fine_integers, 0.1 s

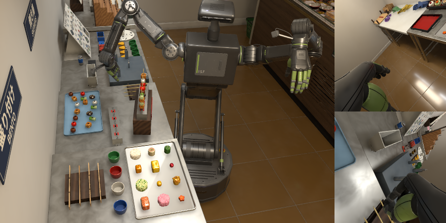R 35 -534 98, -9 44 -89, -86 -49 -15, 0, tips 15 37 124, 18 48 125, 6 44 69, -10 41 61, -22 40 56. L 480 290 431, 0 0 -100, -100 0 0, 96, tips 15 12 123, 21 -106 124, 4 -106 125, -13 -107 122, -28 -104 102. Base. Camera 1628 -174 1161, -78 -3 -63, -6 100 3
3471,-53424,9752,-24099,13424,4319,0,1472,3658,12353,1809,4794,12456,607,4375,6927,-970,4083,6121,-2160,4004,5580,48018,29026,43105,22212,-22199,-11,9600,1506,1200,12308,2109,-10565,12424,398,-10618,12530,-1254,-10691,12154,-2813,-10437,10222,0,0,0

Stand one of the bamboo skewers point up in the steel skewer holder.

2747,-49638,11813,-22322,14168,6328,0,1458,4032,12306,1772,4901,12454,604,4376,6961,-974,4091,6099,-2134,4006,5579,47998,28989,43163,22202,-22197,-6,9600,1506,1200,12308,2109,-10565,12424,398,-10618,12530,-1254,-10691,12154,-2813,-10437,10222,2,1,0
